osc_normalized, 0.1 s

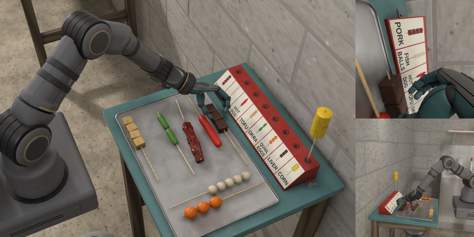R 586 52 39, 13 -62 -77, 99 0 17, 35, tips 13 16 104, 20 64 106, 5 63 105. Base. Camera 96 -730 1099, 27 58 -77, 91 -42 0

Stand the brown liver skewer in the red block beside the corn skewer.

[0.016, -0.003, 0.002, 0.000, 0.000, 0.000, 0.12, 0.000, 0.000, 0.000, 0.000, 0.000, 0.000, 0.000, 0.000, 0.000, 0.000, 0.000, 0.000]
